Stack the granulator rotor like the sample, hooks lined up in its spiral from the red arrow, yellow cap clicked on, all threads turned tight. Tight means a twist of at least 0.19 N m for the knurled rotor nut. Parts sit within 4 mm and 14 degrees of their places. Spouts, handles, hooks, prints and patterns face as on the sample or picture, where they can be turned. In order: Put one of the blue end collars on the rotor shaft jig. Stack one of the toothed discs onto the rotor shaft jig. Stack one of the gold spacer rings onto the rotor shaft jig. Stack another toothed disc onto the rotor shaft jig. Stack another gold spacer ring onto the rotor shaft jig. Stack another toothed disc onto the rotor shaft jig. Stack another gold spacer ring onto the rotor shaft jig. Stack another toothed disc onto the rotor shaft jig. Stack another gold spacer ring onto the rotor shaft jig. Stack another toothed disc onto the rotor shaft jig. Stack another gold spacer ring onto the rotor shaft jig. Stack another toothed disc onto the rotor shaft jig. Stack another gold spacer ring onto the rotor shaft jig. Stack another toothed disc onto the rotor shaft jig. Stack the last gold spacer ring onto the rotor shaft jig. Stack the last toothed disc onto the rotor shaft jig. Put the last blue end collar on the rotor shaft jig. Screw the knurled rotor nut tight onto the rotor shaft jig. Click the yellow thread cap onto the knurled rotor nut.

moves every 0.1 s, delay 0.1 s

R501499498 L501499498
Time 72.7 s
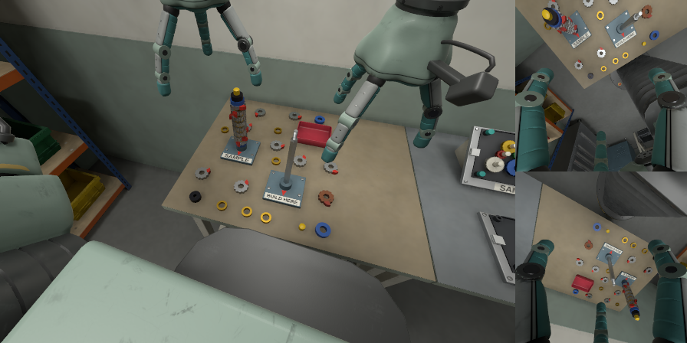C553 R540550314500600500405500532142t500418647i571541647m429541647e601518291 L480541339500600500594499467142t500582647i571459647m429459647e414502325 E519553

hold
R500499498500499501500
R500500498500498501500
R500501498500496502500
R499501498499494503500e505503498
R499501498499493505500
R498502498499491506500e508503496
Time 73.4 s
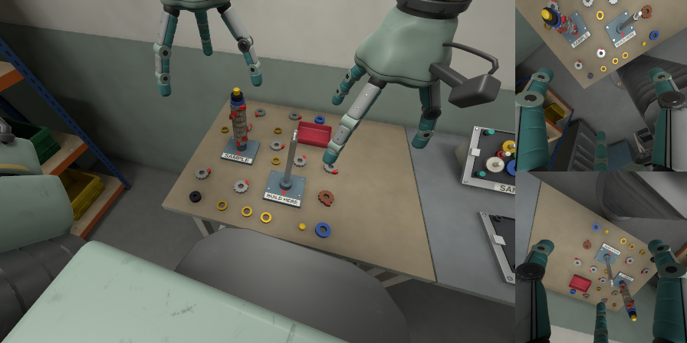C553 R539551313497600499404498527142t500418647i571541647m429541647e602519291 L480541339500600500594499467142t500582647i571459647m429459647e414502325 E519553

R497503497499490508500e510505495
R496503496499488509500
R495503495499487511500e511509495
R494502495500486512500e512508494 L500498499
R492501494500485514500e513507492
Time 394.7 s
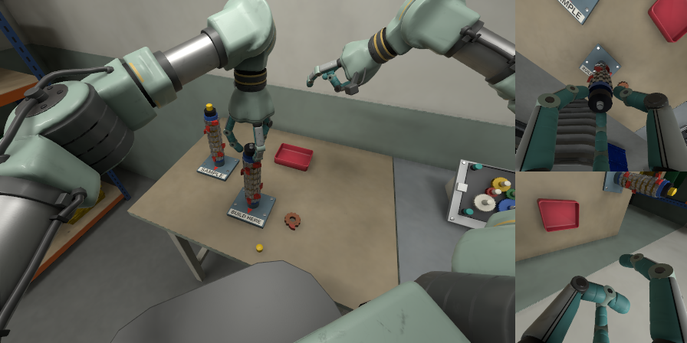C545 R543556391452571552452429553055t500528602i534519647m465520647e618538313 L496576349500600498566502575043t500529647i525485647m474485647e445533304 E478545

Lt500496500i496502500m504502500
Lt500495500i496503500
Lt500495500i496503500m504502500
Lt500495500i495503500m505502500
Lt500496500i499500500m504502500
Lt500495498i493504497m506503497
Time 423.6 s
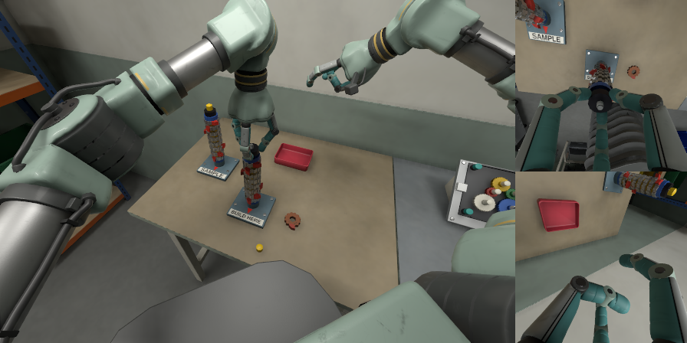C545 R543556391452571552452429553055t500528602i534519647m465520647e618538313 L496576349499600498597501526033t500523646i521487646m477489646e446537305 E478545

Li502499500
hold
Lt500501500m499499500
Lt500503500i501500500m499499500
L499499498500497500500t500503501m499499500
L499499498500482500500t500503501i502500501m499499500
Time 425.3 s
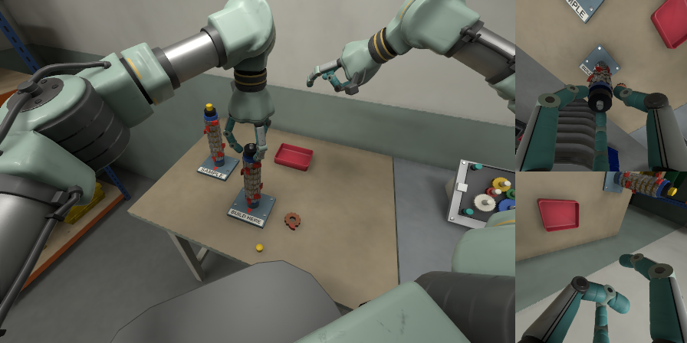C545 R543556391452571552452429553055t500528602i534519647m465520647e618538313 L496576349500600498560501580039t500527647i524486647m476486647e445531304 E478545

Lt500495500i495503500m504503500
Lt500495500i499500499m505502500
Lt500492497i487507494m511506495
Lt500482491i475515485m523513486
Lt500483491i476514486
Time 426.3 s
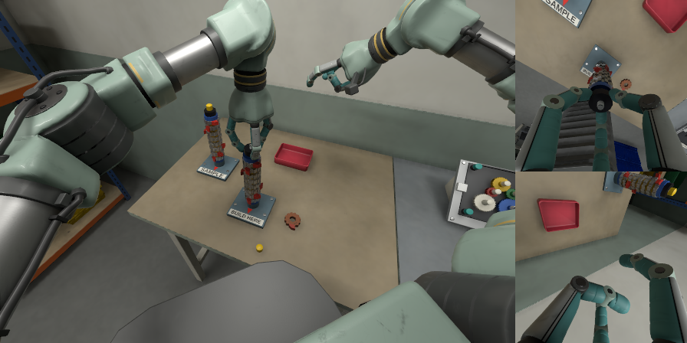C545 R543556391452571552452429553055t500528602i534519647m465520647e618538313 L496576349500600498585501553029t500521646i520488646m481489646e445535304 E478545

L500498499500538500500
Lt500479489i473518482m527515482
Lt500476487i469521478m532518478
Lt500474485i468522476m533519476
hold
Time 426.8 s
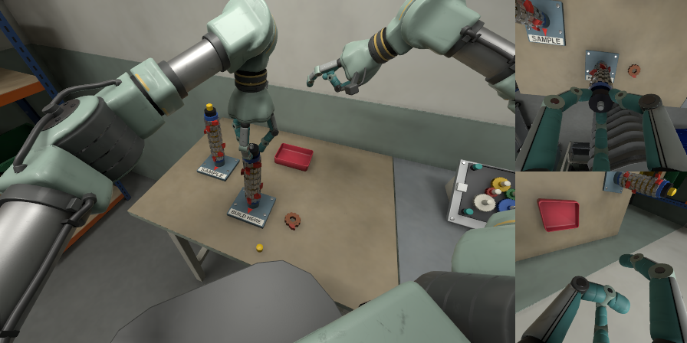C545 R543556391452571552452429553055t500528602i534519647m465520647e618538313 L496576349499600498597501522028t500521646i519487646m480489646e447538305 E478545

Lt500480490i475517484m526514484
Lt500493497i491506496m510505496
Lt500501500i501500500m499500500
Lt500502500i502499500m499499500
Lt500503500i502499500m498499500
Lt500504500i503499500m497499500
Lt500505501i504499500m496498500
hold
Lt500503500i502500500m499499500
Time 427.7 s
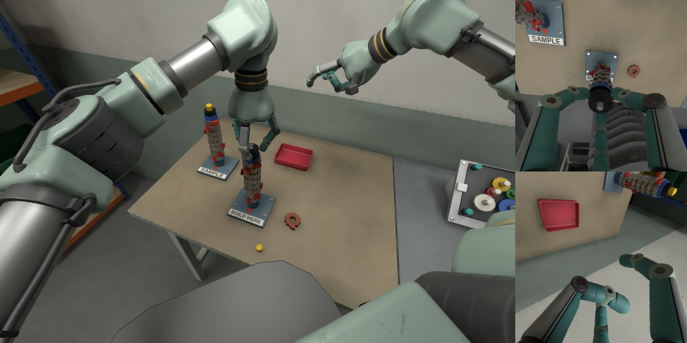C545 R543556391452571552452429553055t500528602i534519647m465520647e618538313 L496576349499600498597501523040t500527646i524485647m475486647e447538305 E478545

hold
L499499498500497500500t500501500
L499499498500482500500i501500500
L499498498501464500500
L499498498501451500500
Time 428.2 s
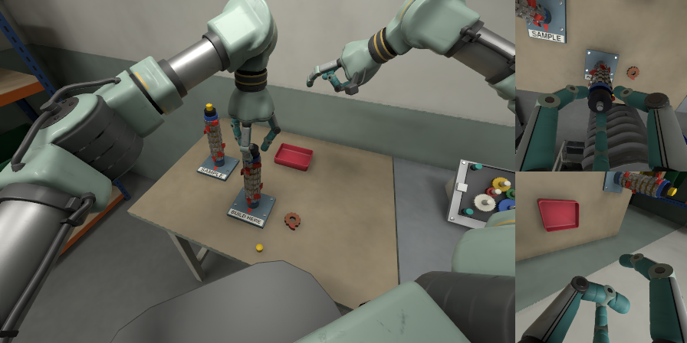C545 R543556391452571552452429553055t500528602i534519647m465520647e618538313 L496576349499600498591501540043t500529646i525485647m475485647e446536304 E478545

L499498498501450501500
L499499498500464500500
hold
hold
hold
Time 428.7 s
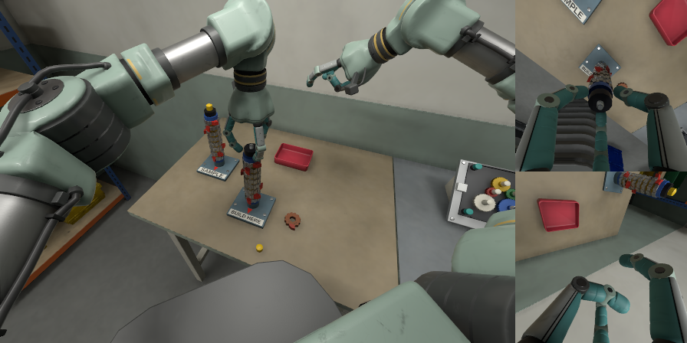C545 R543556391452571552452429553055t500528602i534519647m465520647e618538313 L496576349500600498563501578043t500529647i526485647m475485647e445531304 E478545

hold
Lt500495500i496503500m505503500
hold
Lt500495500i496503500m505503500
Lt500495500i495502500m505503500
Lt500499500i499501500m501501500
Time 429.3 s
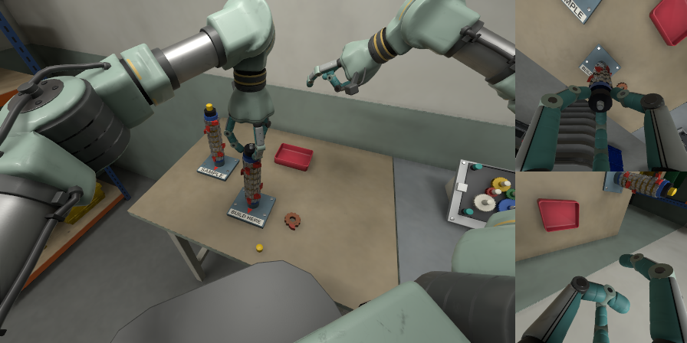C545 R543556391452571552452429553055t500528602i534519647m465520647e618538313 L496576349500600498563501578032t500523647i522488647m480488647e445532304 E478545

Lt500491496i487507494m513507494
Lt500480490i473515484m526515483
Lt500473484i465520475m534520474
L500498498500510500500
L500497498500529500500t500474485i466518475m534520474
L500497498500546499500t500474485i466518475m535520473
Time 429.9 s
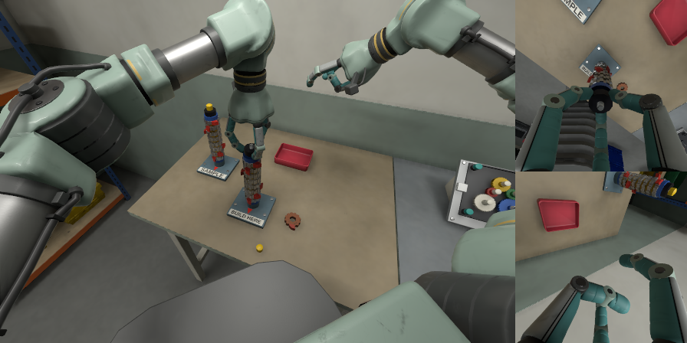C545 R543556391452571552452430553055t500528602i534519647m465520647e618538313 L496576349500600498568502574028t500521645i520489646m481490646e445533304 E478545

L500497498500555499500i466519474m536520472
L500497498500546499500
L500497498501528500500
hold
hold
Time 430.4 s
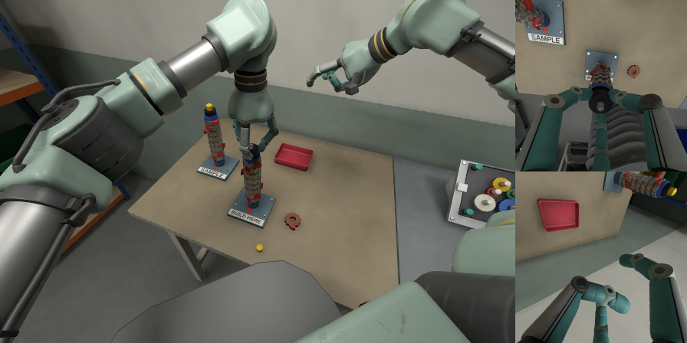C545 R543556391452571552452429553055t500528602i534519647m465520647e618538313 L496576349499600498598501520027t500521645i519489646m480490646e446538305 E478545

hold
Lt500479489i473515482m529516481
Lt500493497i490506496m511506495
Lt500501500i501500500m499500500
Lt500502500i502499500m499499500
Lt500503500i502499500m498499500
Lt500504500i503499500m498499500
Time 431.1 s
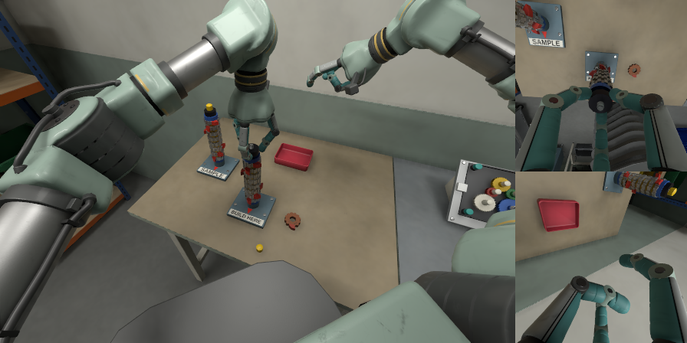C545 R543556391452571552452429553055t500528602i534519647m465520647e618538313 L496576349499600499598501519033t500523646i522487646m478488647e446538305 E478545

Lt500503500m498499500
Lm498499500
Lt500502501i501499500m498499500
Lt500502501i501499500m499499500
L499499498500497500500t500502501m499499500
L499499498500482500500t500502500
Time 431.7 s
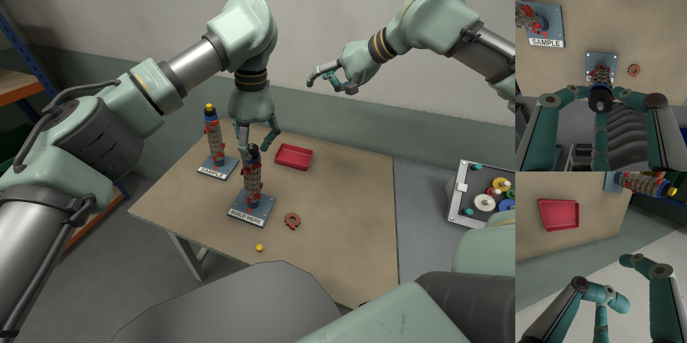C545 R543556391452571552452429553055t500528602i534519647m465520647e618538313 L496576349499600499598501520041t500528646i525486646m475486647e446538305 E478545

L499498498500464500500
L499498498500451500500t500501500
L499498498500450501500
L499499498500464501500
hold
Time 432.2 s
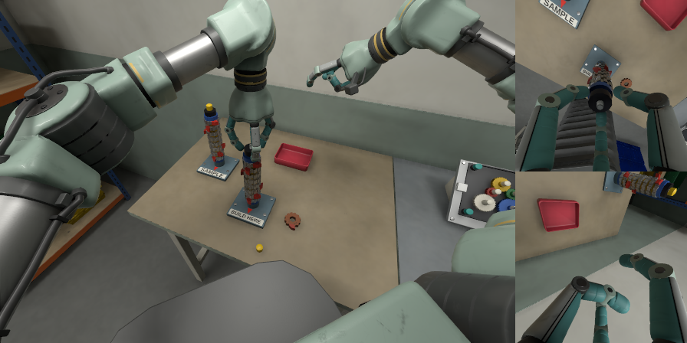C545 R543556391452571552452429553055t500528602i534519647m465520647e618538313 L496576349499600498569502573042t500529646i525486647m475486647e445532304 E478545

hold
hold
hold
Lt500496500i496502500m504502500
Lt500495500m505502500
Lt500495500i496502500m505502500
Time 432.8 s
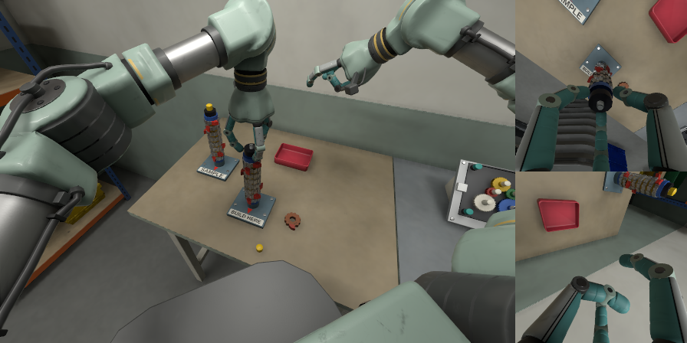C545 R543556391452571552452429553055t500528602i534519647m465520647e618538313 L496576349499600498565502576037t500526646i523487647m477487647e445532304 E478545

Lt500495500i496502500m505503500
Lt500495500i498501500
Lt500494497i491505496m509505496
Lt500482491i476514486m524514485
Lt500472483i465520474m534520473
L499498498500503499500t500474485i467519476m533519475
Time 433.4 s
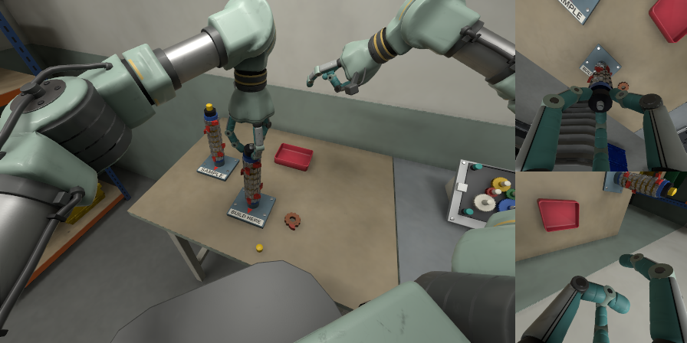C545 R543556391452571552452429553055t500528602i534519647m465520647e618538313 L496576349499600498566502576028t500522646i519489646m481489646e445532304 E478545

L500497498500519499500t500473484i466519475m534519474
L500497498500538499500t500473484i465519474m535520473
L500497498501552499500t500472483i465519473m536521471
L500497498501553499500i464519473
L499497498500537499500
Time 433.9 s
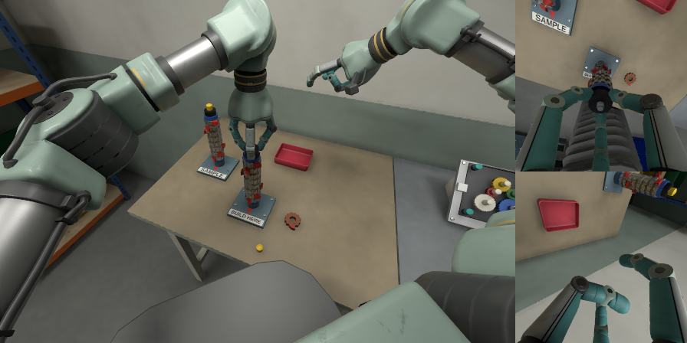C545 R543556391452571552452429553055t500528602i534519647m465520647e618538313 L496576349500600498595501532027t500521645i519489646m481489646e446537304 E478545

L499497498500519500500
hold
hold
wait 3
L499496498
hold
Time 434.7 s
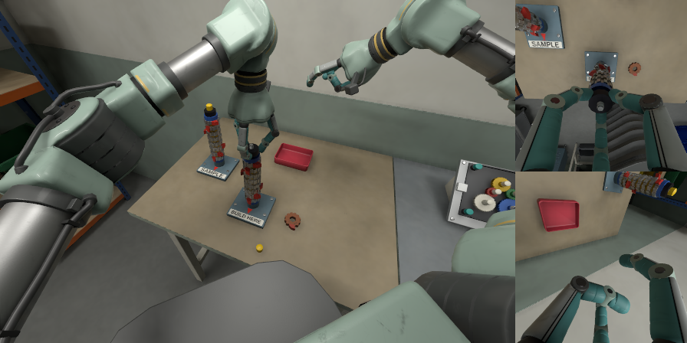C545 R543556391452571552452429553055t500528602i534519647m465520647e618538313 L496576349499600498599501516027t500521645i519489646m481489646e446538305 E478545

hold
Lt500485493i480511489m521512488
Lt500499500i499500500m501500500
L499496498t500501500i501499500m499499500
Lt500502500i502499500m498499500
Lt500503499i502499499m498499499
Lt500503499i502499499m498499499
Li502499500m498499500
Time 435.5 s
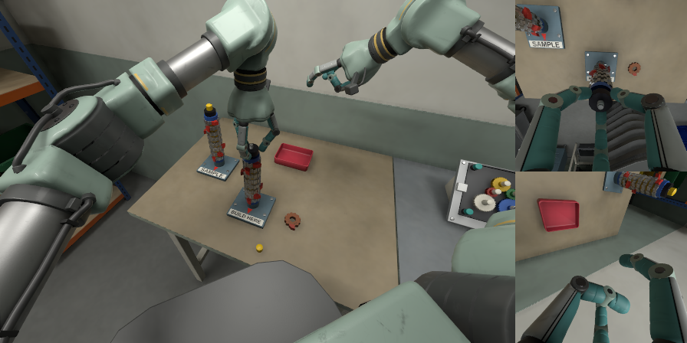C545 R543556391452571552452429553055t500528602i534519647m465520647e618538313 L496575349499600498599501516035t500525645i522488646m478487646e446538305 E478545

Lt500502501i502498501m497498501
L499499498500492500500t500502501i502498501
L499499498500477500500t500502501m498499500
L499498498500463500500
L499498498500456501500
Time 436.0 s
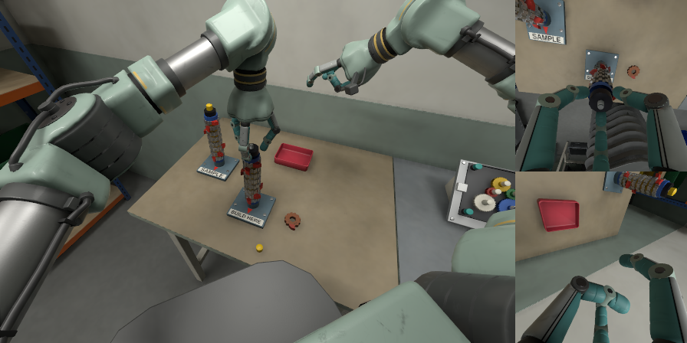C545 R543556391452571552452429553055t500528602i534519647m465520647e618538313 L496575349500600498593501537042t500529646i525486646m475485647e446536304 E478545

L500498498500455501500i501500500
L500499498501455501500
L500499498501463500500
L499499498501478500500
L499498499500491500500
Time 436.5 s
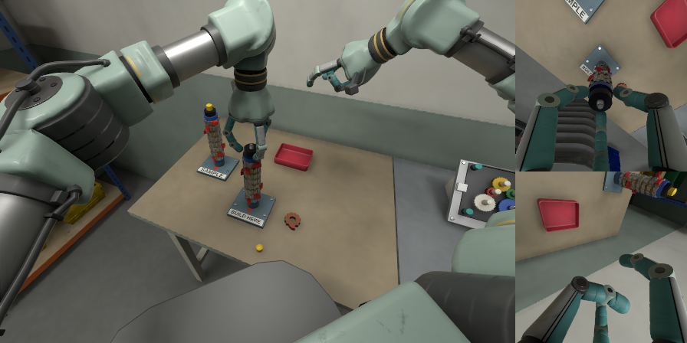C545 R543556391452571552452429553055t500528602i534519647m465520647e618538313 L496576349499600499556501583042t500529646i525486646m475485646e445530303 E478545

hold
hold
L499499498
hold
Lt500497500i497502500m503502500
Lt500496500i496502500m504502500
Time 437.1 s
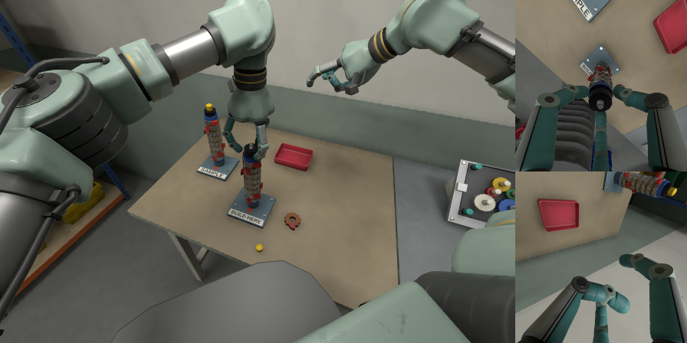C545 R543556391452571552452429553055t500528602i534519647m465520647e618538313 L496575349499600498554502584041t500528646i525486646m475486646e445530303 E478545

Lt500496500i496502500m504502500
Lt500496500i496502500m504502500
Lt500496500i496502500m504502500
Lt500496500i499500500m504502500
Lt500490496i487508494m513508494
Lt500480490i474515484m525515484
L499499498500503500500t500480489i473515483m526515483
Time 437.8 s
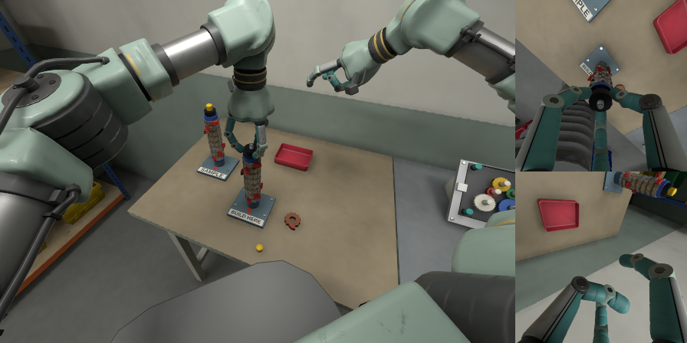C545 R543556391452571552452429553055t500528602i534519647m465520647e618538313 L496575349499600498554502584029t500522646i520489646m481489647e445530303 E478545

L500498498500519499500t500482491i476513485m524514485
L500498498500538499500i476513486
L500498498500552499500t500482491
L500498498500553499500m525514485
L499498498500538499500
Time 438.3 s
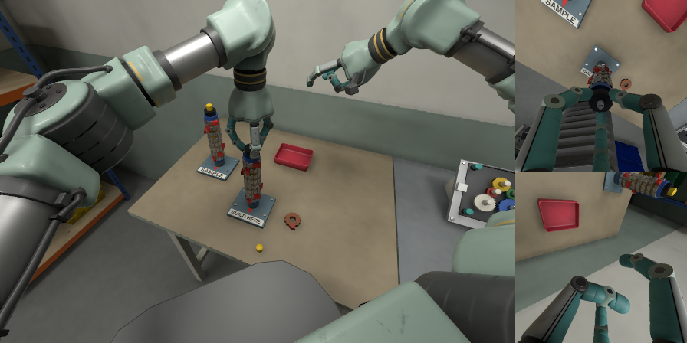C545 R543556391452571552452429553055t500528602i534519647m465520647e618538313 L496576349500600498585501552028t500521646i519489646m481489646e446535304 E478545

hold
L499498498
hold
hold
hold
hold
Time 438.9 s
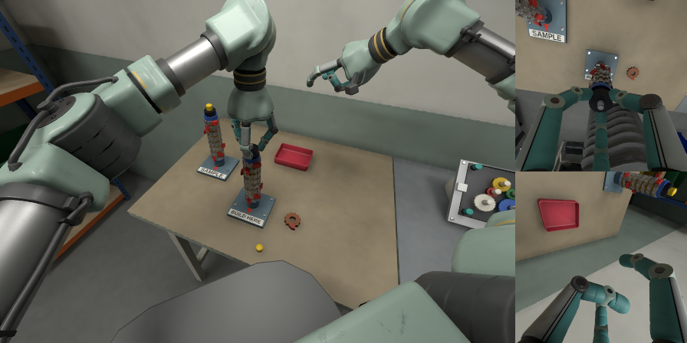C545 R543556391452571552452429553055t500528602i534519647m465520647e618538313 L496576349500600498595501530028t500522646i519489646m480489646e446537305 E478545

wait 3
L499499498t500491496i487507494m513507494
Lt500500499i499500500m501500500
Lt500501500i501499500m499499500
Lt500502500i502499500m498499500
L500499498t500503500i503498500m497498500
Lt500504500i504498500m496498500
Lt500504500i503498500m497498500
hold
L499498498500490500500
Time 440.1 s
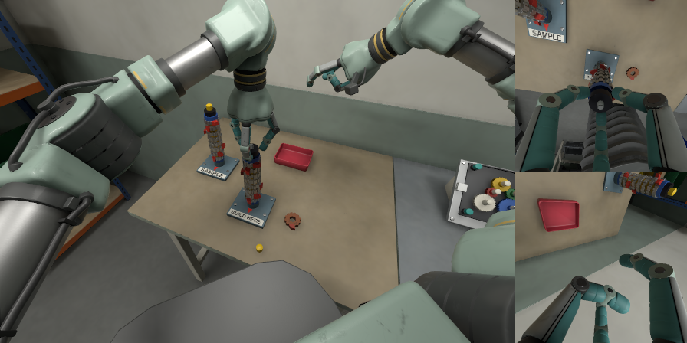C545 R543556391452571552452429553055t500528602i534519647m465520647e618538313 L496576349500600498595501530041t500528646i524486646m475486647e446537305 E478545

L499498498501473501500
L499498498501457501500t500501501
L499499498501449501500
L499499498500456500500
L499498499500473500500
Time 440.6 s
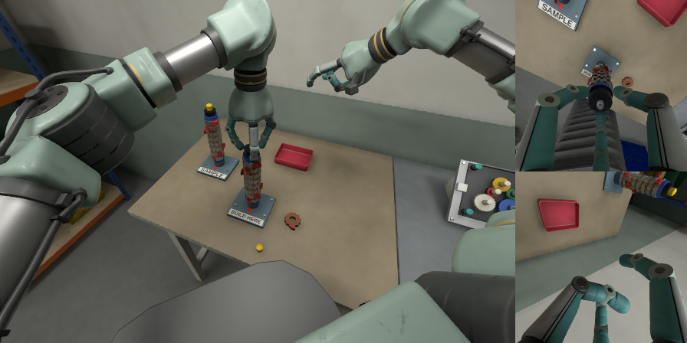C545 R543556391452571552452429553055t500528602i534519647m465520647e618538313 L496576349499600499569501572042t500530647i525486646m475486647e445531304 E478545

hold
hold
hold
Lt500495500i497501501m504502500
Lt500494500i496502501
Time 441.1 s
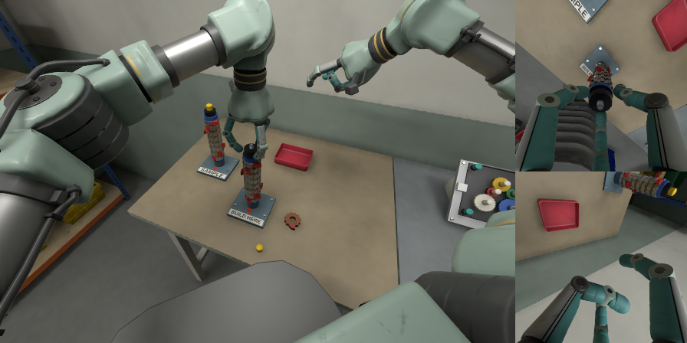C545 R543556391452571552452429553055t500528602i534519647m465520647e618538313 L496576349500600498557502582041t500528647i524486646m476486647e445530303 E478545

Lt500494500i496502500m504502500
L499499498t500494500i495503500m504503500
Lt500498500i495503500m504503500
Lt500488495i485508493m514508493
L499499498500503500500t500478488i473515483m526515483
L499499498500519500500t500476486i472516480m528516481
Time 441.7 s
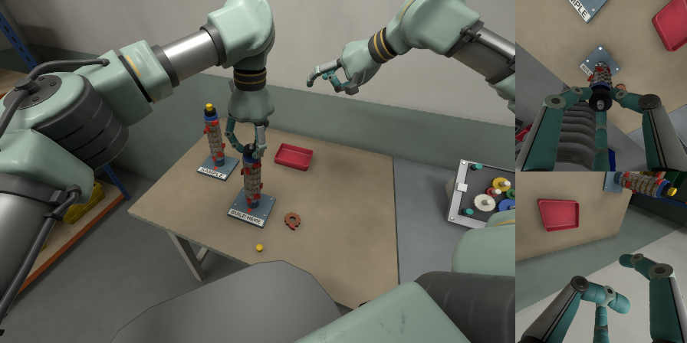C545 R543556391452571552452429553055t500528602i534519647m465520647e618538313 L496576349500600498558502582029t500522647i519489647m480489646e445531303 E478545

L500498498500538499500t500479489i475515484m525514484
L499498497500552499500
L499498497500553499500t500478488i474517482m528514482
L499498498500537500500m529513482
L499498498500519500500
